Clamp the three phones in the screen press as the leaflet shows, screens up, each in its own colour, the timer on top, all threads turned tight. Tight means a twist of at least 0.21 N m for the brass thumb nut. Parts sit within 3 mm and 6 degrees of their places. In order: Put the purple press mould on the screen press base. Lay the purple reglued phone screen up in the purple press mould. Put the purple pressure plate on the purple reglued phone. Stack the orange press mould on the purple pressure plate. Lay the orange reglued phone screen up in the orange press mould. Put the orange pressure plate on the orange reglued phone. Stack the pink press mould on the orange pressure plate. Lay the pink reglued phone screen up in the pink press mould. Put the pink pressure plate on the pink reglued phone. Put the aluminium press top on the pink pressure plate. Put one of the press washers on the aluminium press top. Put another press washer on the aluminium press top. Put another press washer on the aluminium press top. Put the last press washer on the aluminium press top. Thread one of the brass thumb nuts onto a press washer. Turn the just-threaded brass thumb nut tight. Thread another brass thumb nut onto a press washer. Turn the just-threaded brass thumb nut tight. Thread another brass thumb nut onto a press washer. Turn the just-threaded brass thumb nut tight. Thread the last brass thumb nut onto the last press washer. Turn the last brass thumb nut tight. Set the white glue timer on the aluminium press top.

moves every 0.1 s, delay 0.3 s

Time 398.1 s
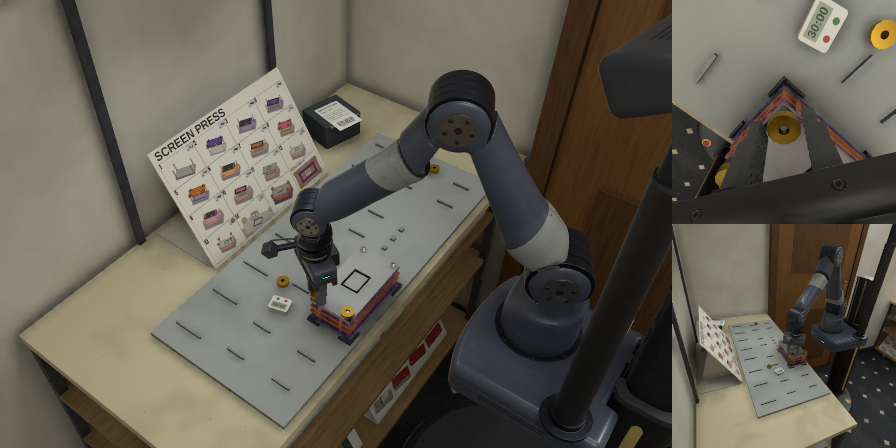C545 R487766465502600500451501587033e543645454

R501499500500453500500
R501500501500462500500
R501500501500479500500
R502501500
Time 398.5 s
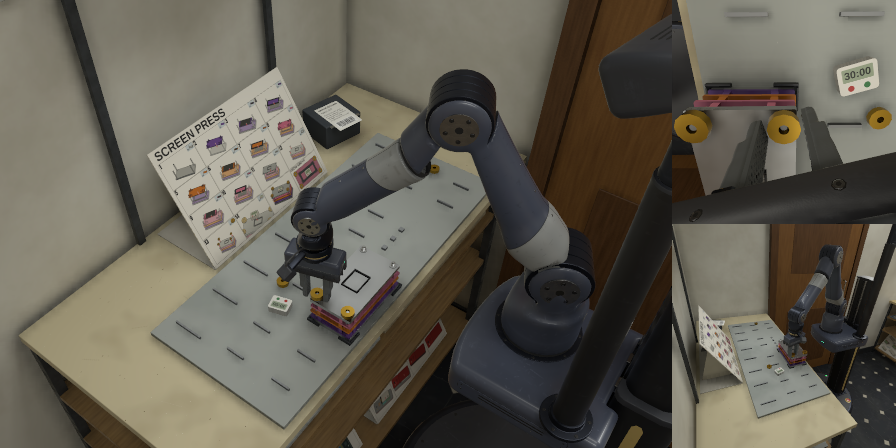C545 R487766465501600499403501526033e543645454

hold
R501500500500500500500
hold
R501499501500500500481
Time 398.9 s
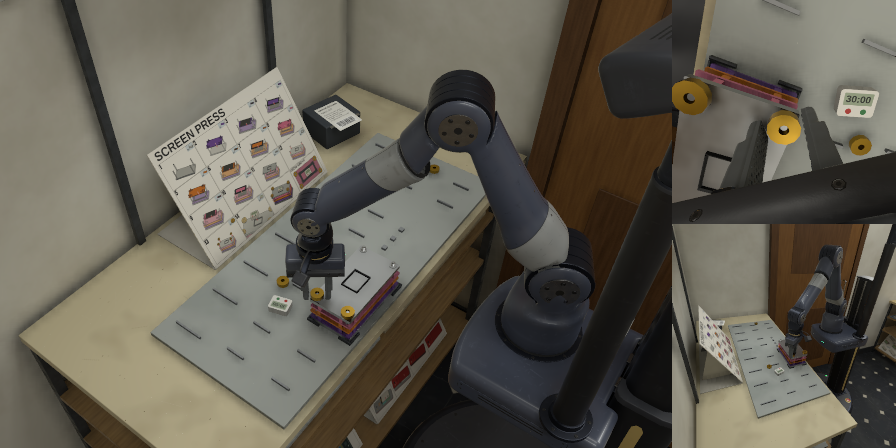C545 R487767465501600500400501499033e543645454

hold
hold
hold
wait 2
R501499500500508500500
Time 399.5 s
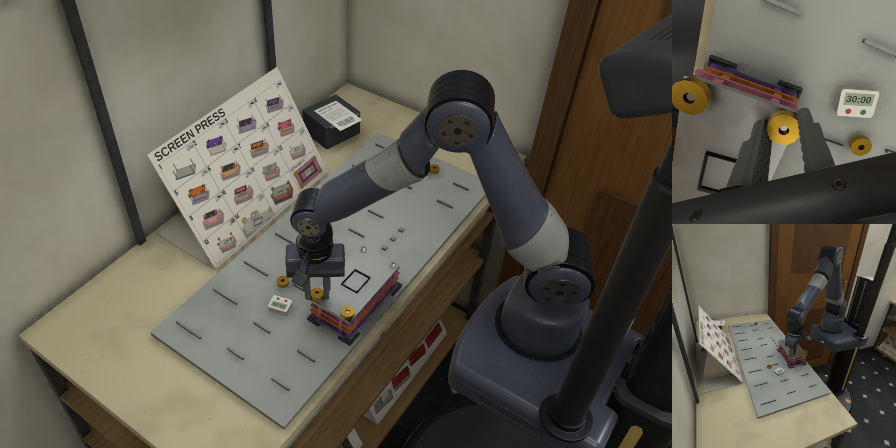C545 R487767465501600500400501499026e543645454

R501499500500523500500
R501499500500537500500
R501499500500548500500
R501499500500553500500
R501499500500554500500
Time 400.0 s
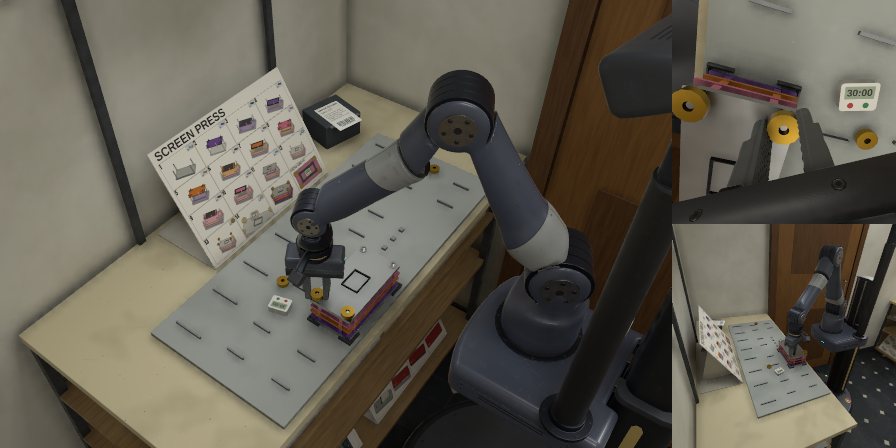C545 R487767465502600500401502515025e543645454

R501499500501555500500
R501499500501554500500
R501499500501555500500
R501499500501554500500
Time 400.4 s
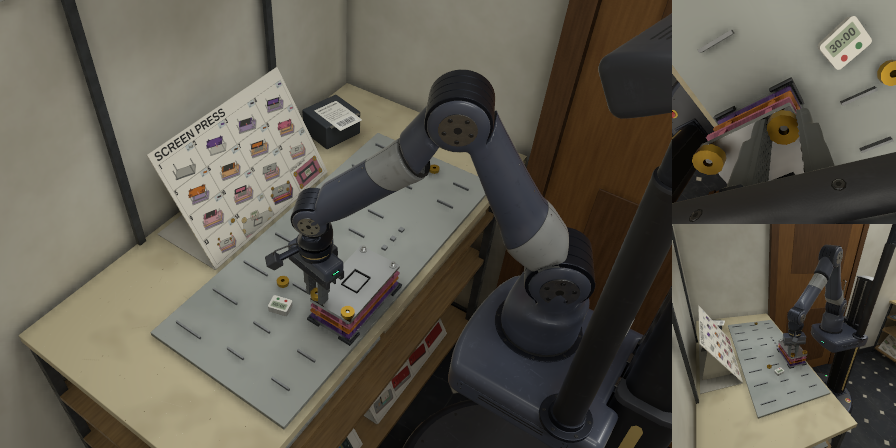C545 R487767465501600499440502580025e543645455

R501499500501555500500
R501499500501554500500
R501499501501555500500
R501499501501555500500
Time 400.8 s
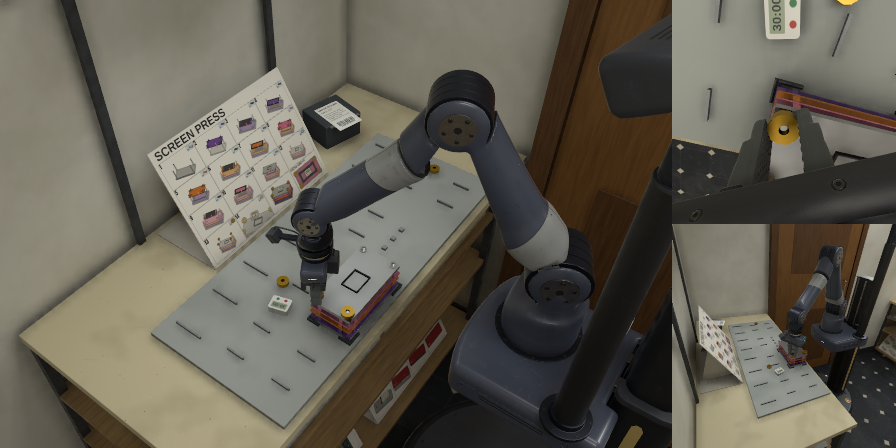C545 R487767465501600499518501598025e543645455

R501499501501555500500
R501499501501555499500
R501499501501556499500
R501499501501554499500
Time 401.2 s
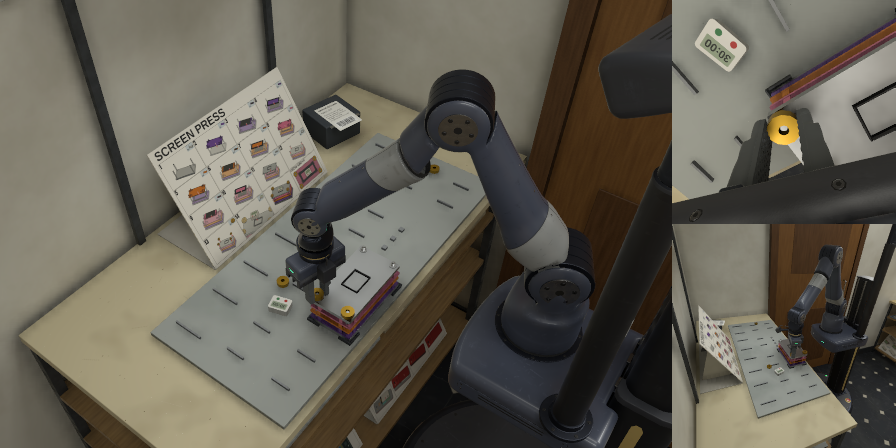C545 R487767465501600499585500553025e543645455

R501499501501555500500
R501499501500555500500
R501499501500555500500
R501499501500555500500
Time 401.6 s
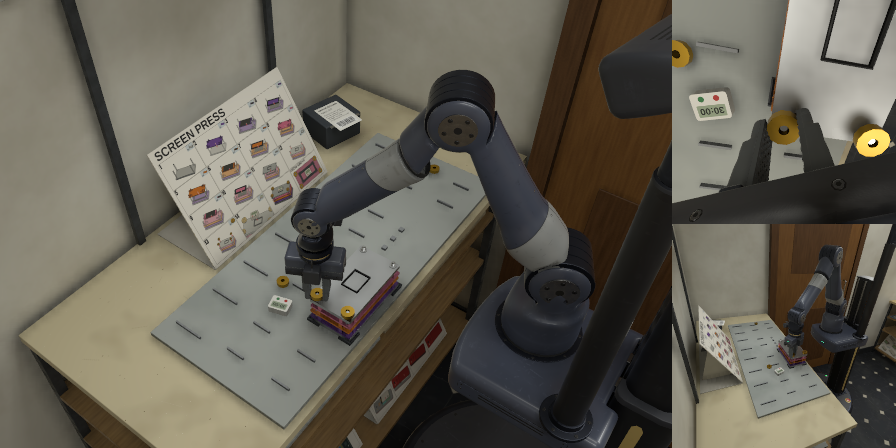C545 R487767465501600499596499473025e543645455

R501499500500552499500
R501498500500542499500
R501498500500529500500
R501498500500514500500
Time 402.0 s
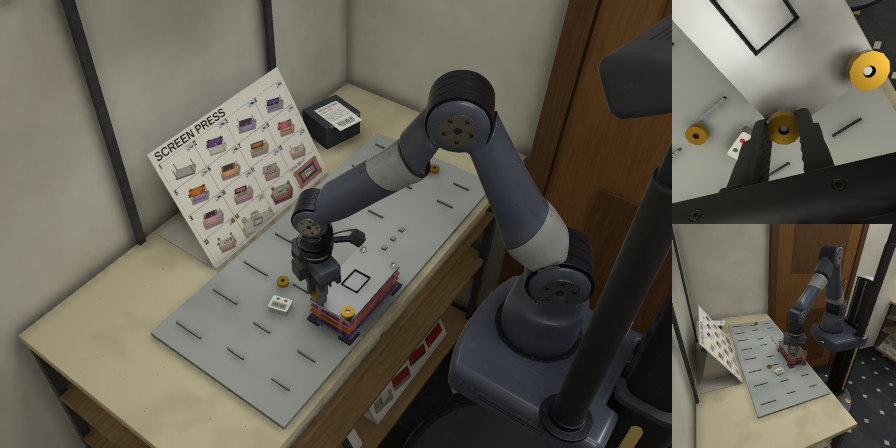C545 R487767465501600499544499410025e543645455

hold
hold
hold
hold
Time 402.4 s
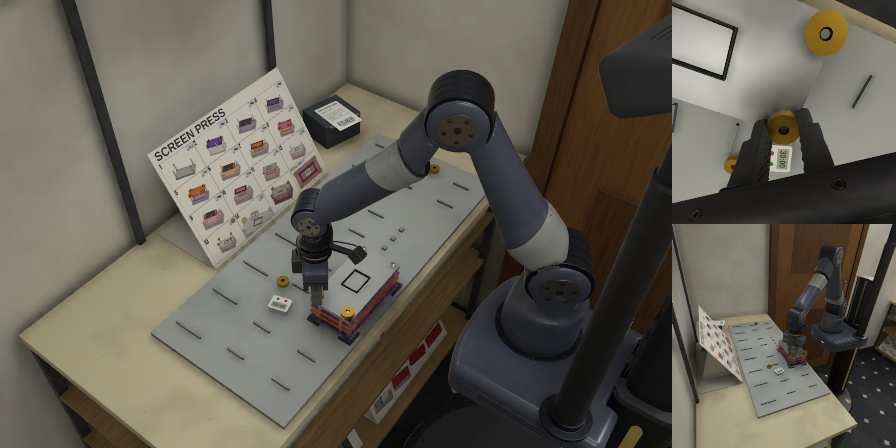C545 R487767465501600499501499400025e543645455

hold
hold
R501497500
hold
hold
R501497500500500500510
R501497500500500500508
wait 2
R502500500500492500500
R502500500500477500500
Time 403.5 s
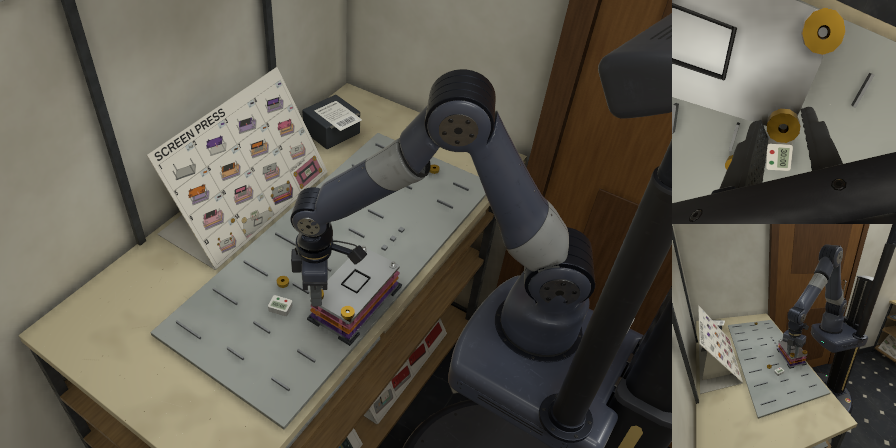C545 R487766465501600499501499400033e543645454

R501500500500463500500
R501500500500453500500
R501499501500448500500
R501499501500446500500
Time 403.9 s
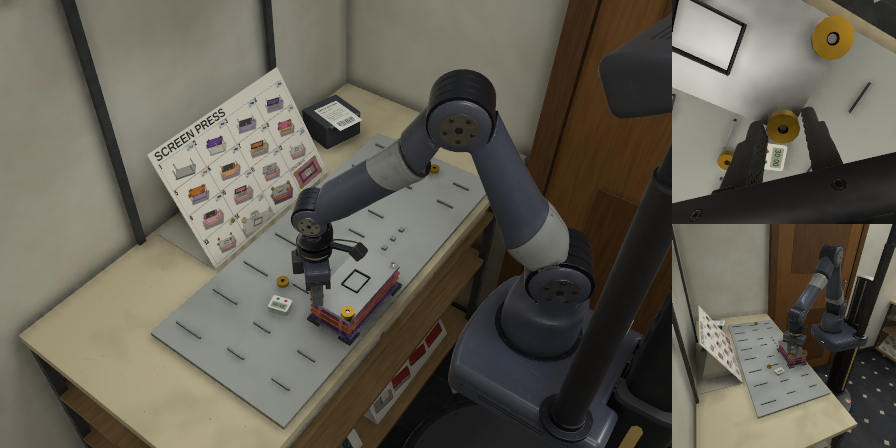C545 R487766465501600499517499401033e543645454

R501499500500444500500
R501500500499445500500
R501500500499445500500
R501499501500445500500
